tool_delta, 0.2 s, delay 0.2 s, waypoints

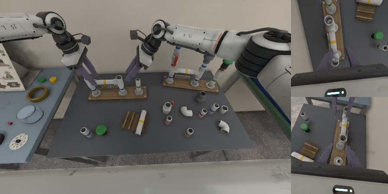R -90 395 427, -58 81 -2, -6 -1 100, 49. L -264 403 405, 16 99 2, 7 0 -100, 49. Base. Head -2 54. Camera 573, 0 81 58, 100 0 0

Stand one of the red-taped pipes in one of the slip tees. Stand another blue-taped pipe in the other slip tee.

R415464451501503503500 L584546524500509496500 B500500500
